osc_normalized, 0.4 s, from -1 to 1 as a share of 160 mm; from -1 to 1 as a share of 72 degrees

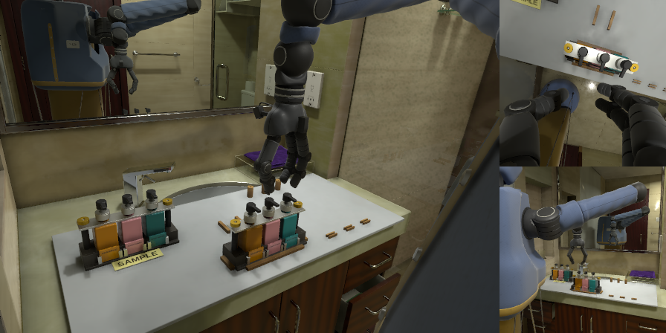R 512 -305 1059, 0 0 -100, -2 -100 0, 48, tips 0 -36 176, 15 34 178, -15 34 178. Base. Camera 133 241 1348, 61 -70 -37, -74 -67 6

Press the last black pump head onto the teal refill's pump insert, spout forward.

done
